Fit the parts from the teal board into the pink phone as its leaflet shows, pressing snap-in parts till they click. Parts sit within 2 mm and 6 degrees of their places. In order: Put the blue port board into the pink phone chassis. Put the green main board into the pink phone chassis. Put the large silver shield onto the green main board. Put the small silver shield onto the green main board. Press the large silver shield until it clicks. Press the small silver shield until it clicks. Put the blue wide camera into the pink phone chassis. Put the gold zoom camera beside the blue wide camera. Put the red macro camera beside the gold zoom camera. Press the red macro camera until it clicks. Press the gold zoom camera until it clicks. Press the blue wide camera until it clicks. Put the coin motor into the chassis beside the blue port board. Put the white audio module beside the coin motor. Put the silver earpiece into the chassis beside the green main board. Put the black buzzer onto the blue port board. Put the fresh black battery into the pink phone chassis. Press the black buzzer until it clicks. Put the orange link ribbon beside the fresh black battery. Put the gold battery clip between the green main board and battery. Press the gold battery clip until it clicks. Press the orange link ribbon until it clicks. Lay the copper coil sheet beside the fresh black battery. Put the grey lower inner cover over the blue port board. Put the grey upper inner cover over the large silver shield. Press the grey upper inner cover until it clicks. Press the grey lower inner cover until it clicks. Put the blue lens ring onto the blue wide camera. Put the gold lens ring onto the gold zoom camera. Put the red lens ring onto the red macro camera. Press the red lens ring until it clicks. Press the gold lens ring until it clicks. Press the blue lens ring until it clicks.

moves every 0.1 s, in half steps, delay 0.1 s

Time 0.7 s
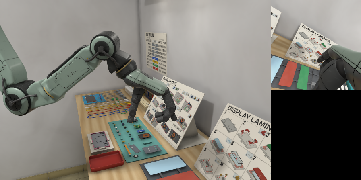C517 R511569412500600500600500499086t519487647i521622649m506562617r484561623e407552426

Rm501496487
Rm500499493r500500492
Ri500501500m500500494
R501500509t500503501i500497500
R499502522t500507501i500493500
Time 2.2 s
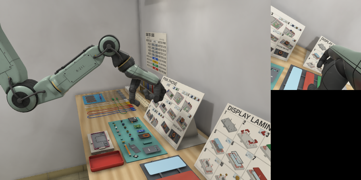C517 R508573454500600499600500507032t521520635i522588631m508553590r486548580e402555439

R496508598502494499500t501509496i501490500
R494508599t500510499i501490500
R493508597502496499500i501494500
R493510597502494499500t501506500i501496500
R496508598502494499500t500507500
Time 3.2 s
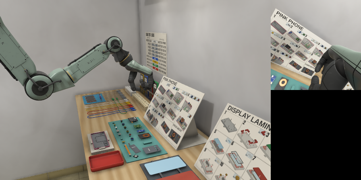C517 R505578509501600499599499517005t522537628i524570630m508552589r487548579e406551457

R494508587502494499500t501510496i502491496m500500497r500501497
R495506578502496499500t500502501i500501501m500500499r500500501
R497504565502496499500m500500501
R497504553t499497502
R497502541502498499500
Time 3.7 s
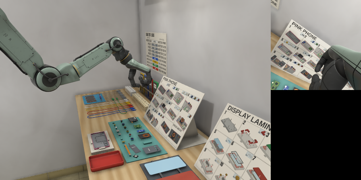C517 R504580531502600500598498521002t523541629i524571631m508552589r487548580e409546468

R497502530
R500500516
R500500504
hold
hold
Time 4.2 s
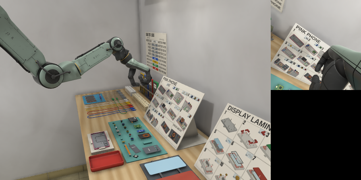C517 R504580537502600500598498522003t522540628i524572631m508552590r487548580e410544471

hold
R500504500
R500512500e499514498
R500524500e499526498
R500534500e499536498
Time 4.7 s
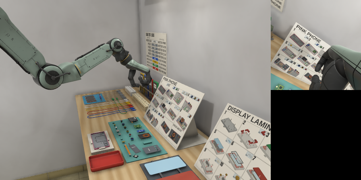C517 R504583536502600500598498522003t522540628i524572631m508552590r487548580e410545471

R500542500e499540498
R500552500e496544498
R500550500e496544498
R499542498e499542498
R500538500e499542498
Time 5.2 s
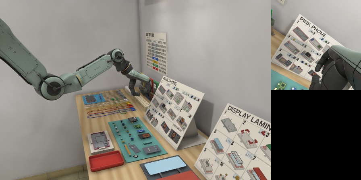C517 R504595536502600500598498522003t522540628i524572631m508552590r487548580e410556471

R500540500e500542500
R500542500e499542498
R500542500e499542498
R500542500e499542498
R500540500e499542498
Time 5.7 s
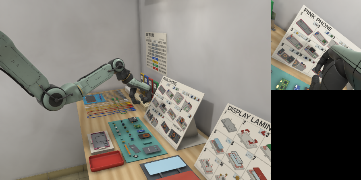C517 R504607536502600500598498522003t522540628i524572631m508552590r487548580e410568471

R500540500e499542498
R500538500e499542498
R500540500e499542498
R500542500e499542498
R500542500e499542498
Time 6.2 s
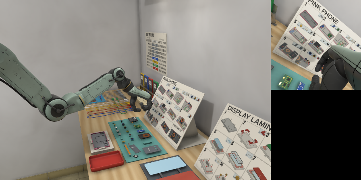C517 R504618536502600501598498522003t522540628i524572631m508552590r487548580e410580471

R500536500e500542500
R500526500e501538502
R500512500e500522500
hold
hold
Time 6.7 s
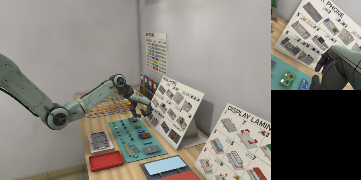C517 R504625537502600501598498522003t522540628i524572631m508552590r487548580e410589471

hold
hold
R500508500
R499514498
R499512498
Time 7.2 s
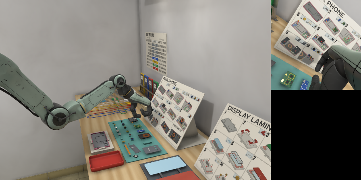C517 R504626536502600500598498522003t522540628i524572631m508552590r487548580e410589471

R500510500
hold
hold
hold
R499510498
R501522497
